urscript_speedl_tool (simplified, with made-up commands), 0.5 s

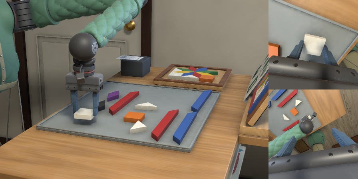R -167 60 1195, 0 100 0, -63 0 -77, 110. L -157 454 1250, 0 100 0, -97 0 24, 56. Camera 508, 0 29 96, 100 0 0

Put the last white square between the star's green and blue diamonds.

right: speedl(in_tool([-0.001, -0.002, -0.001, 0.00, 0.00, 0.00]), a=5)
right: rq_move(0)
left: speedl(in_tool([-0.186, -0.094, -0.046, -0.04, 0.01, 0.03]), a=5)
left: rq_move(144)
